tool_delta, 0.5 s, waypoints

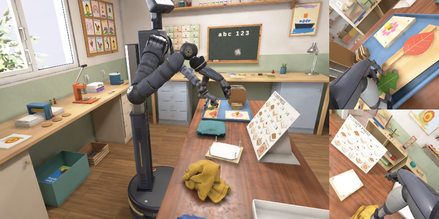R 202 258 876, 0 100 0, 100 0 -9, 96, tips 15 -12 123, 21 106 124, 4 106 125, -13 107 122, -28 104 102. L 379 615 1703, 0 100 0, -92 0 39, 37, tips 14 -11 112, 15 -83 113, 6 -43 74, -10 -40 66, -21 -39 60. Base. Camera 629, -2 34 94, 100 5 0

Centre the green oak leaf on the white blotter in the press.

R501501500500500500500 L500500504500500500482t502490497i501508497m500500495r500500495l501499497 B500500500
